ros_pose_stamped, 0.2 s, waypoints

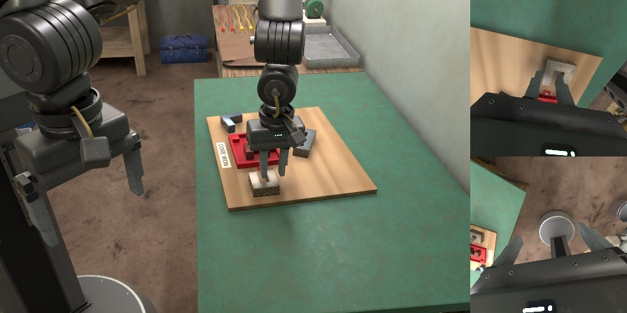R 456 8 253, 0 0 -100, 0 -100 0, 110. L 418 419 58, 0 0 -100, -61 -79 0, 28. Base. Camera 839 -145 599, -56 59 -58, 73 68 -1
right_pose: {position: {x: 0.4561, y: 0.0080, z: 0.2528}, orientation: {x: 1.000, y: 0.000, z: 0.000, w: 0.000}}
right_gripper: {position: 0.1100}
left_pose: {position: {x: 0.4184, y: 0.4195, z: 0.0581}, orientation: {x: 0.947, y: -0.322, z: -0.002, w: 0.000}}
left_gripper: {position: 0.0284}
base: {forward: 0.0000, left: 0.0000, turn_left: 0.000}

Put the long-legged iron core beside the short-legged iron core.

right_pose: {position: {x: 0.4564, y: 0.0082, z: 0.2526}, orientation: {x: 1.000, y: 0.000, z: 0.000, w: 0.000}}
left_pose: {position: {x: 0.4187, y: 0.4191, z: 0.0460}, orientation: {x: 0.947, y: -0.322, z: -0.001, w: 0.000}}
base: {forward: 0.0001, left: 0.0000, turn_left: 0.000}
